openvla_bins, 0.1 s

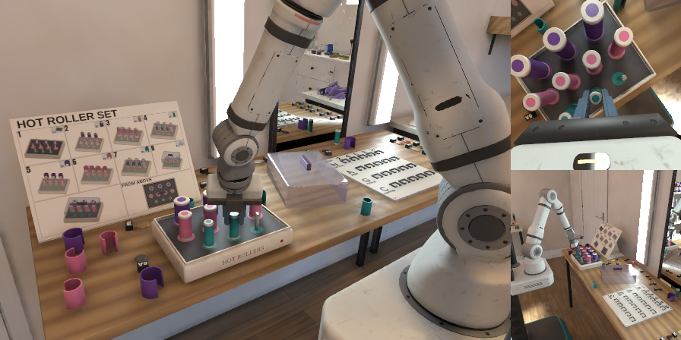R -47 109 814, -5 71 70, 100 1 6, 21. Base. Camera 533, 3 -91 -41

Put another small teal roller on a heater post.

128 128 128 128 128 128 29 128 128 128
